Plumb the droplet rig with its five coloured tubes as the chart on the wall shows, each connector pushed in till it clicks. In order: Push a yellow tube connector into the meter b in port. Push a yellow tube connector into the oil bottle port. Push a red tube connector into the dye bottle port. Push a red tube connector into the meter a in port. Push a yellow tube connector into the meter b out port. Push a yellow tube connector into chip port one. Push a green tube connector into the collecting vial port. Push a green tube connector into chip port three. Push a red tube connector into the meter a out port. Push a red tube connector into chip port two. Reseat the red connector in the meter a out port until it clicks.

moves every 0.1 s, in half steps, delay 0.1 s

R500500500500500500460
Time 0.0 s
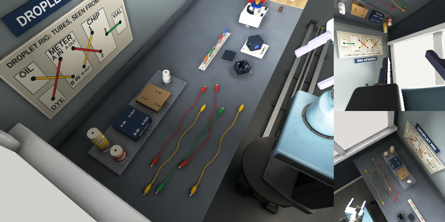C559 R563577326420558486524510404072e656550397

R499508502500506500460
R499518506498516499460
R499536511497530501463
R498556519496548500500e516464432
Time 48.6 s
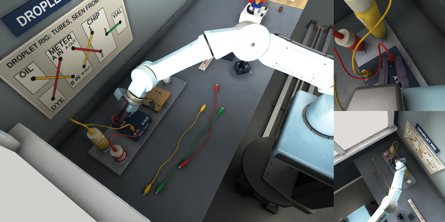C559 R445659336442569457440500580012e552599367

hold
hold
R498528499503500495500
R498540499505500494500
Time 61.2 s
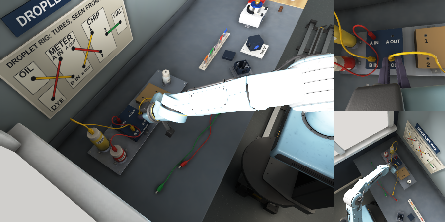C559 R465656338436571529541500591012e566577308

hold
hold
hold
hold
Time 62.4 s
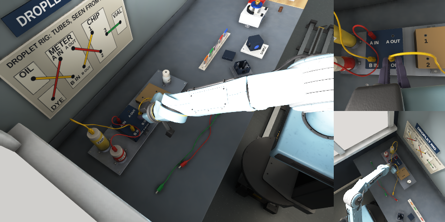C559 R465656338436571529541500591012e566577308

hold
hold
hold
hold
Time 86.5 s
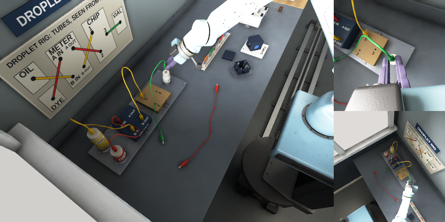C559 R489648390431572493490500600012e588561385

hold
hold
hold
hold
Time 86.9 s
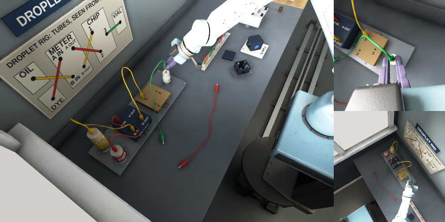C559 R489648390431572493490500600012e588561385

hold
hold
hold
hold
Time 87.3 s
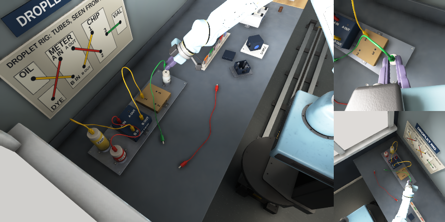C559 R489648390431572493490500600012e588561385

hold
hold
hold
hold
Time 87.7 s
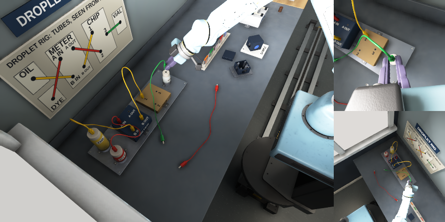C559 R489648390431572493490500600012e588561385

hold
hold
hold
hold
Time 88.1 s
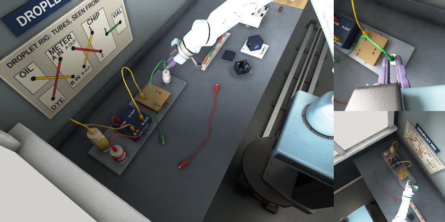C559 R489648390431572493490500600012e588561385

hold
hold
hold
hold
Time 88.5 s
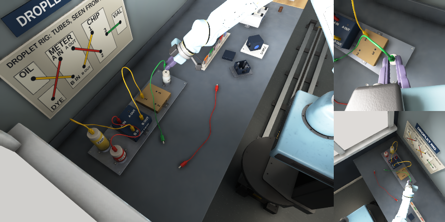C559 R489648390431572493490500600012e588561385

hold
hold
hold
hold
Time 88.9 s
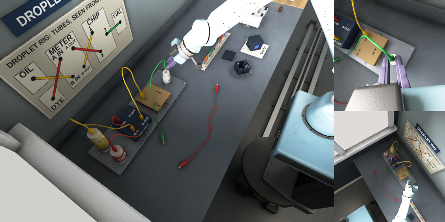C559 R489648390431572493490500600012e588561385

hold
hold
hold
R500506500
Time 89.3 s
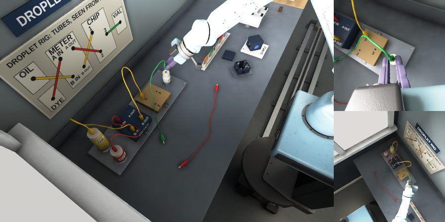C559 R489648390431572493490500600012e588561385

R502512501
R502518501
R502520501
R501520498
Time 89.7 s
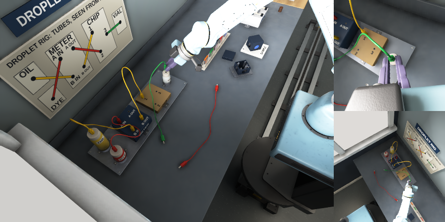C559 R489651390431572493490500600012e588563387

R500516500
R500514500
R500514500
hold
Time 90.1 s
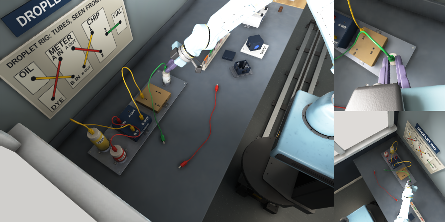C559 R489652390430571494490499600012e588564390

hold
hold
hold
hold
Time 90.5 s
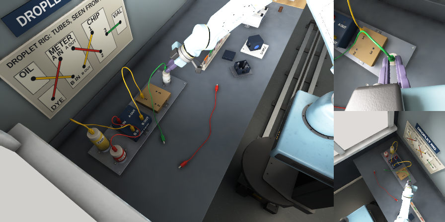C559 R489652390430571494490499600012e588564390

hold
hold
hold
hold
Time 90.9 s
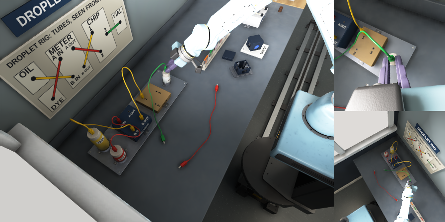C559 R489652390430571494490499600012e588564390

hold
hold
hold
hold
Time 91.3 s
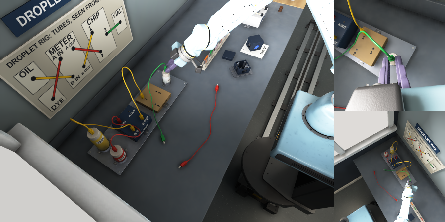C559 R489652390430571494490499600012e588564390

hold
hold
hold
hold
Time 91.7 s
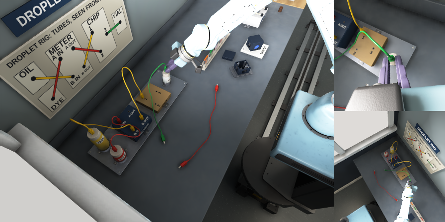C559 R489652390430571494490499600012e588564390

hold
hold
hold
hold
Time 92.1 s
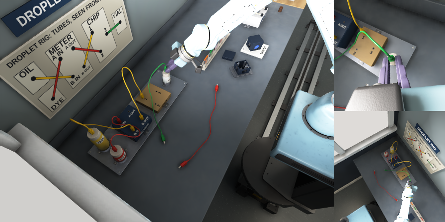C559 R489652390430571494490499600012e588564390

hold
hold
hold
R500522500498500495500
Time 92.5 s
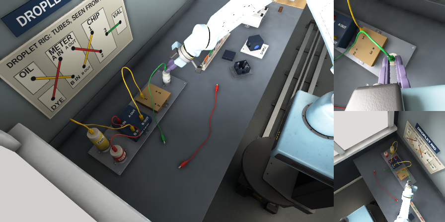C559 R489652390430571494490499600012e588564390

R500530500499500493500
R498538499500500491500
R498544499
hold
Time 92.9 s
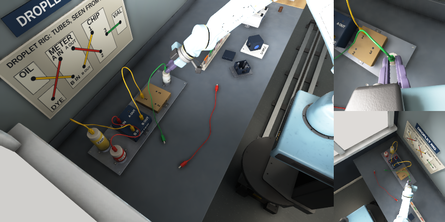C559 R489653390431572494490498599012e587564389

R500540500
R502526501496500494500
R502510501497500496500
R503502499498500499500
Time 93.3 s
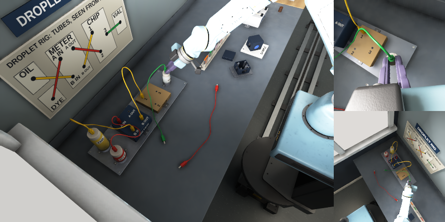C559 R489654390431572494490499599012e587565390

R503496499
hold
R503494499
hold
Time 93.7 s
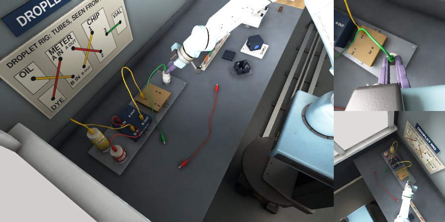C559 R489654390431572493490500599012e587565390

hold
R501496498500500500510
hold
R501498498
R501502498
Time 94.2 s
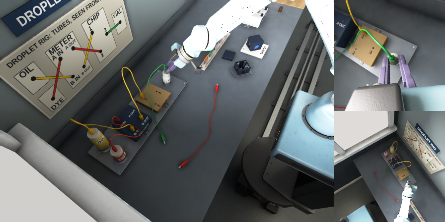C559 R489653390431572493490500599023e587564389

R508496497
R516488494498502499500
R527484484490504498500
R535484468479508493500
